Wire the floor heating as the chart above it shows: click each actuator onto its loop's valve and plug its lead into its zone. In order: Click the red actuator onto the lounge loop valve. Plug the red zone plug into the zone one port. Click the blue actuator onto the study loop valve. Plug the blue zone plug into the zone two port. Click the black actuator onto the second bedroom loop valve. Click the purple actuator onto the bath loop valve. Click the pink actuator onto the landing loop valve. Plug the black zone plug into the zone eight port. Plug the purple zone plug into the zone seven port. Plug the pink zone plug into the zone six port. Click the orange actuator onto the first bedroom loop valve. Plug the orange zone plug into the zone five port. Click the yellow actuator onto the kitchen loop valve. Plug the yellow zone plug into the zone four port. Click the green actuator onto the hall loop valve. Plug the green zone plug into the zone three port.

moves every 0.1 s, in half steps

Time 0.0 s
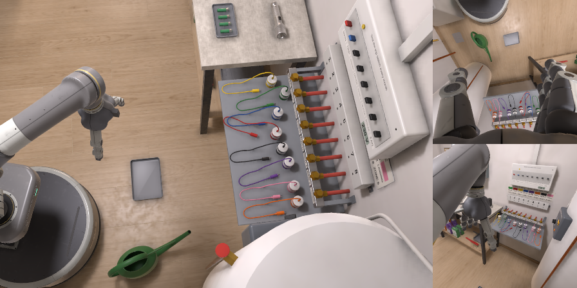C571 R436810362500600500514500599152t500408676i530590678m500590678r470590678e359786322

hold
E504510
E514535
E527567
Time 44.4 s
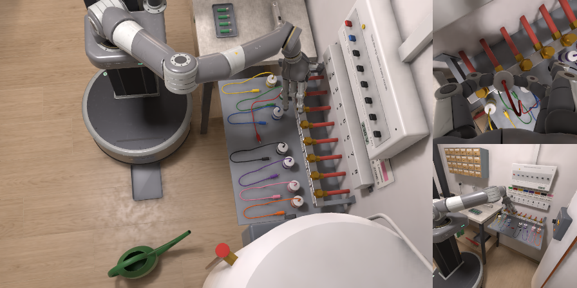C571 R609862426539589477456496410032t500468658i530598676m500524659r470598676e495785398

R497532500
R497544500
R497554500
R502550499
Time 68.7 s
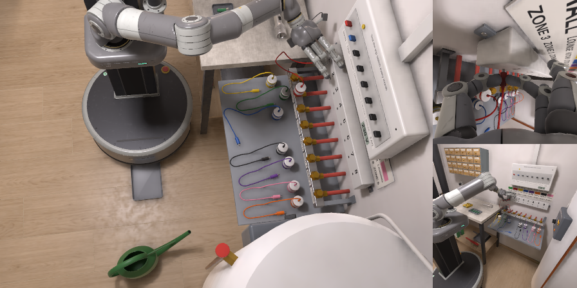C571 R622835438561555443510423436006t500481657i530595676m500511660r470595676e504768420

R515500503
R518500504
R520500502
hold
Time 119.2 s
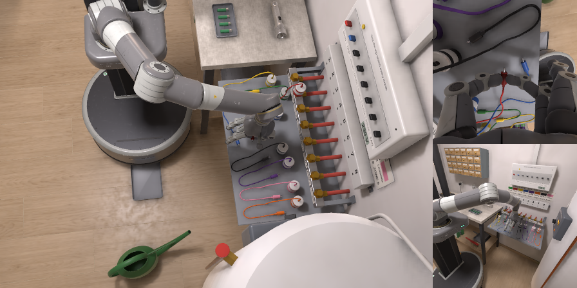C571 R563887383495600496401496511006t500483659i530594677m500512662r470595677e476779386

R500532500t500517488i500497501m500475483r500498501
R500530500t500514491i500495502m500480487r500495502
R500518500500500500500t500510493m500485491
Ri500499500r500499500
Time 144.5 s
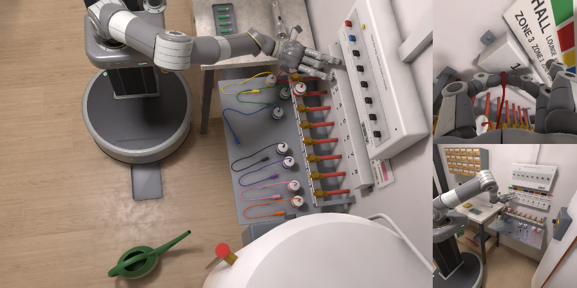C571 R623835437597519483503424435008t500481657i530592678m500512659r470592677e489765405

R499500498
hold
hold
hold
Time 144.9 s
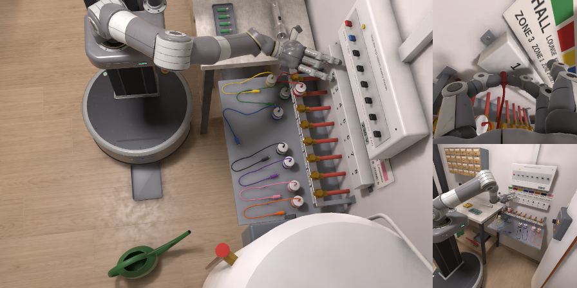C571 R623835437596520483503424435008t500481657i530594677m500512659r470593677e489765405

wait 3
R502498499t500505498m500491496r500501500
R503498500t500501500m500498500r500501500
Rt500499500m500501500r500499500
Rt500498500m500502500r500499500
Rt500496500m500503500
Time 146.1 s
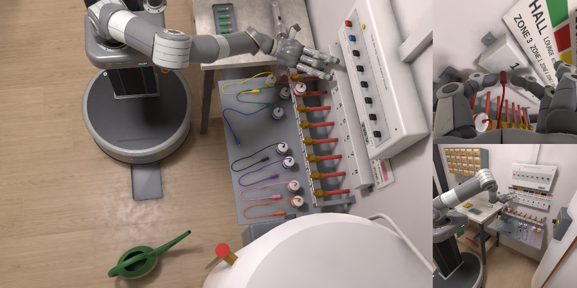C571 R621834439597520483504424435026t500473658i530608669m500522660r470608669e488763405

R446476522500504503500t500501500i500512491r500515489
R439474526499508508500i500510492r500510492
R434472526500514513500i500508494
R430472527498516514500t500501500i500505496r500503497
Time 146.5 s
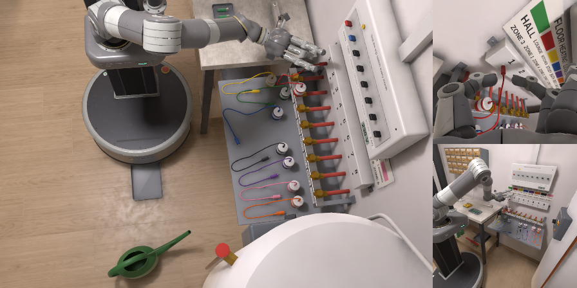C571 R607828444594525477504425434027t500474658i530623659m500523660r470620661e481751411

R431474526498516514500r500505496e466434557
R444478519499514511500e470448549
R458484515500512510500e478462540
R479490509r500504496
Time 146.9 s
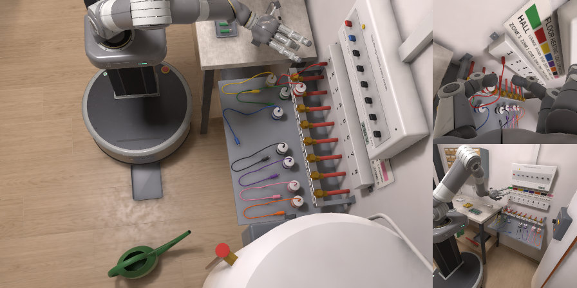C571 R595824448589532468503425434026t500474658i530624657m500523660r470622659e475739421

hold
R500500500
Rr500504496
Rr500503497
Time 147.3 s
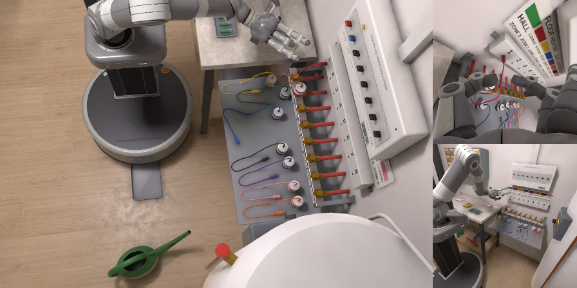C571 R594823449588533467504425434026t500474658i530624657m500523660r470622660e474738422

hold
R499502498t500496500m500505500
R491508489504502502500t500488502m500513503
R480518475514506504500t500487504m500513504
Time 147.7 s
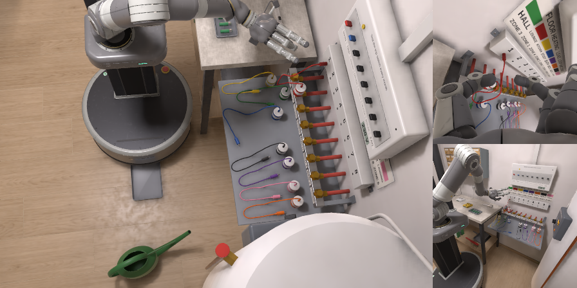C571 R593825447587535467504427432040t500468659i530624657m500531662r470621660e474738422

R471532459522508505500r500503497
R465546449527510509500
R464558444531510511500e467514452
R465564443531510511500r500503497e470526442
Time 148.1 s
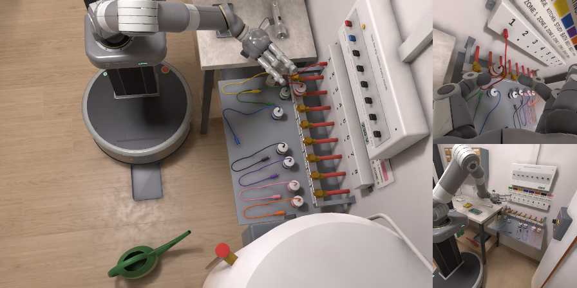C571 R585836436582548469502443418053t500461662i530624657m500537664r470620661e467739414

R471572444534510511500e476534440
R476576447534510511500r500503497e480542436
R484578451531508511500r500503497e486550437
R491580453529508511500r500506494e491556441
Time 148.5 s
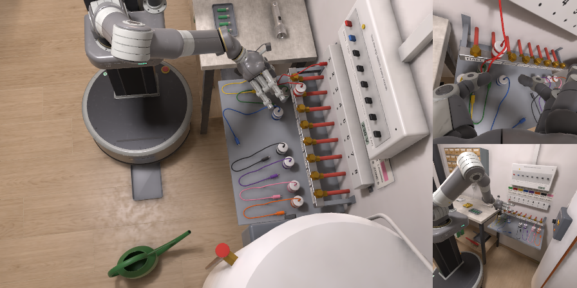C571 R580854425576561477499466406053t500461662i530624657m500537664r470618663e463748401

R497578457529508511500r500507494
R499576460530506509500
R500574462527504509500r500505496
R503570465525504509500r500502498
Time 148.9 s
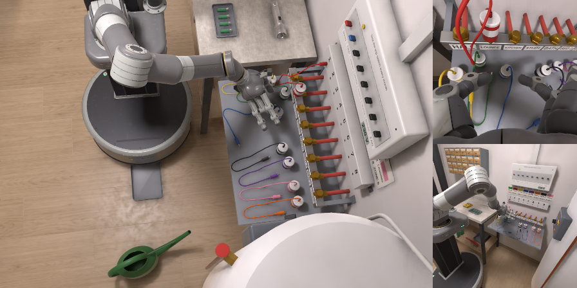C571 R580871416570570488497487401053t500461662i530624657m500537664r470624658e462761390

R503556472521504507500r500501499
R502542480517502505500e498534478
R500522490
R500506497503500500500
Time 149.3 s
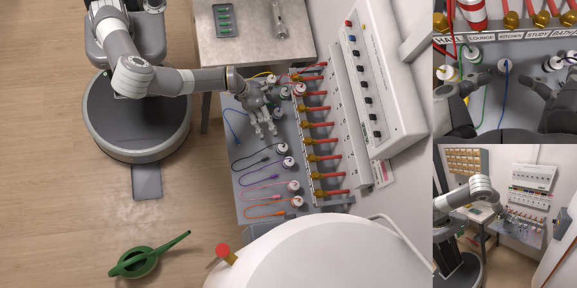C571 R580879412568573494495496400053t500461662i530624657m500537664r470624657e462768385

hold
hold
R510510497
R522522498
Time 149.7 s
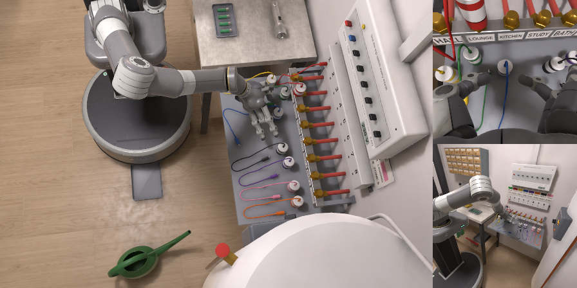C571 R582880412568573495496497400053t500461662i530624657m500537664r470624657e462769385

R529530498
R529532498
R529530498
R527530499
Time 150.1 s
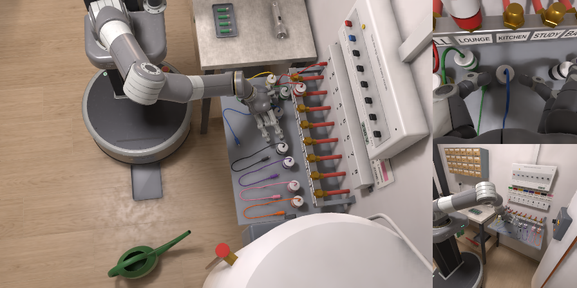C571 R589887412568573495496497400053t500461662i530624657m500537664r470624657e469776384

R524524499
R517518499
R509510498
hold
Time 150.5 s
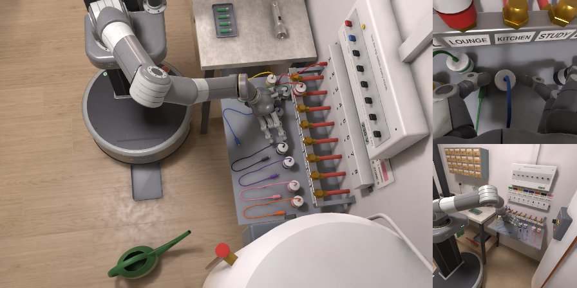C571 R592891411568573495496497400053t500461662i530624657m500537664r470624657e473780384

hold
hold
Rt500508496m500492496
Rt500512496m500488496
Rm500489497
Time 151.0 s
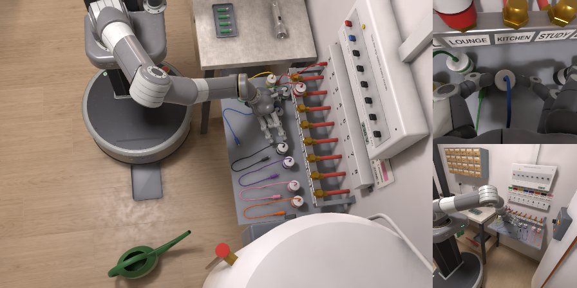C571 R592891411568573494495497400037t500468659i530624657m500529661r470624657e473780384

hold
Rt500496501i500499501m500494497r500499501
Rt500504499i500494505m500481491r500496504
Rt500513495i500493506m500471483r500493506
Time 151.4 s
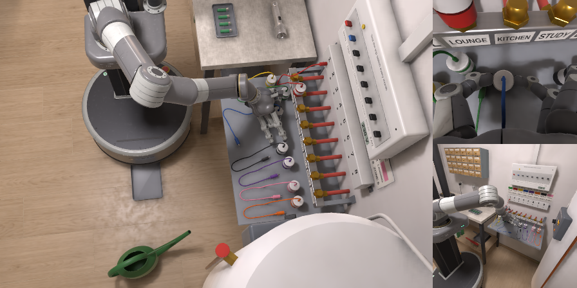C571 R592891411568573494495497400034t500467659i530621660m500524658r470622659e473780384

Rt500518492i500492506m500472484r500491507
Rt500521490i500492506m500470485r500491507
Rt500522488i500492506r500494504
R494490502t500522488i500492505r500497502
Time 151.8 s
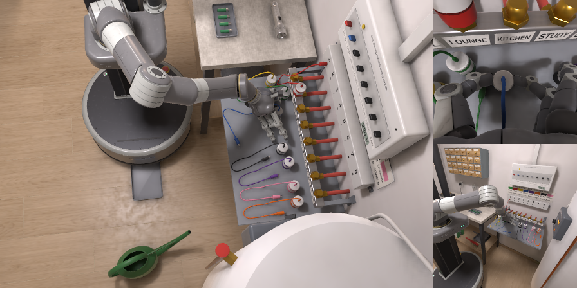C571 R592891411568573494495497400032t500468658i530612667m500524659r470608670e473780384

R485474504i500492505
R474452503i500492505m500469483r500502499e472454507
R463432498i500492505e459434512
R469420484t500520490i500492505e459414529
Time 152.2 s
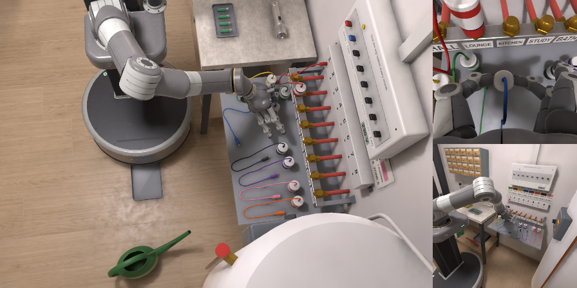C571 R586879411568573494495497400032t500469658i530602673m500524660r470608671e467771385

R492416463498502501500e474404551
R517422456
R536434462501500502500t500519490i500499500m500470483
R544446468
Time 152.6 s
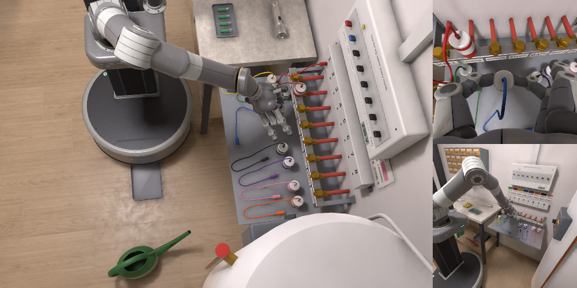C571 R590863402568573494495497400032t500469658i530597676m500524660r470608670e466752399

R543462477
R539476482499502498500i500498500m500470484e529490531
R536484484e501528466
R530492479e494540451
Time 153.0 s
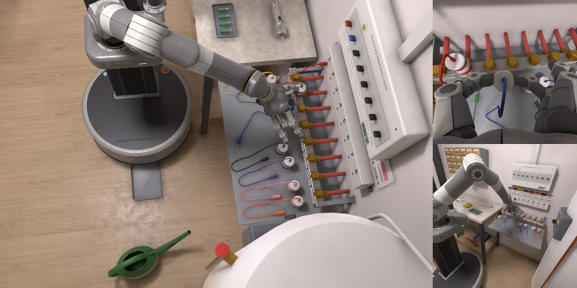C571 R598859399568573493494497400032t500469658i530596676m500524660r470608670e472748406

R534490481
R547486476
R554488465
R549500474
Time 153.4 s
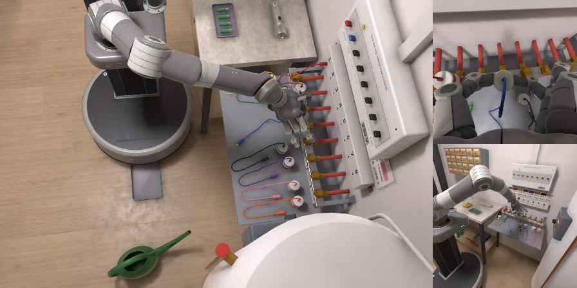C571 R608856393568573493494497400032t500469658i530595676m500524660r470608670e473760396

R538506493
R521502501
hold
hold
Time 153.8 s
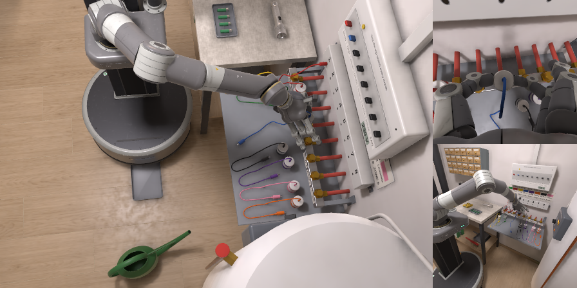C571 R613857392568573493494497400032t500469658i530595676m500524660r470608670e477764395

hold
hold
R500502500
R502508499
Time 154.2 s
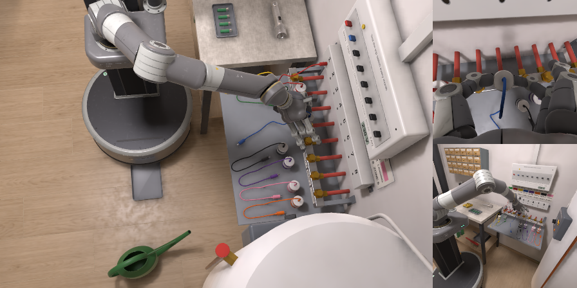C571 R613858392568573493494497400032t500469658i530595676m500524660r470608670e477764395

R503514498
R502518496
R500518497
R500518500
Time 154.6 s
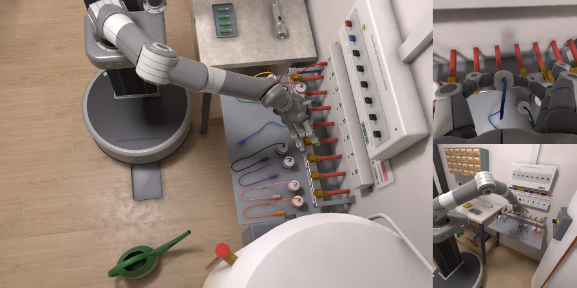C571 R614862391568573493494497400032t500469658i530595676m500524660r470608670e478766395

R500520500
R497522500
R497524500
R497534500
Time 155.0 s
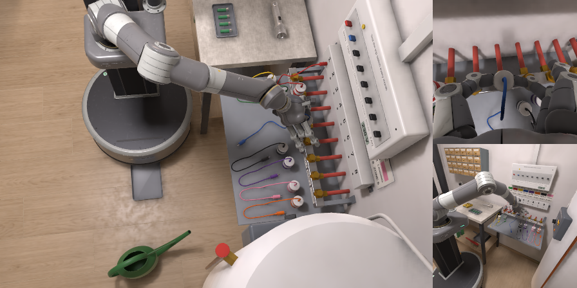C571 R614864392569572493494496400032t500469657i530595676m500524659r470608670e480767395

R497542500t500519491i500499501m500467481
R496542498
hold
hold
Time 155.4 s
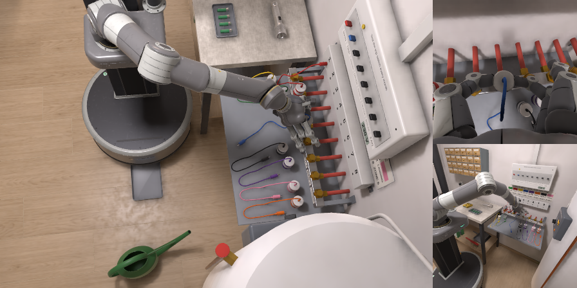C571 R614864391569572493494497400032t500469656i530595676m500524658r470608670e480767395

R494528499
R496516498
R496504498
R496494498
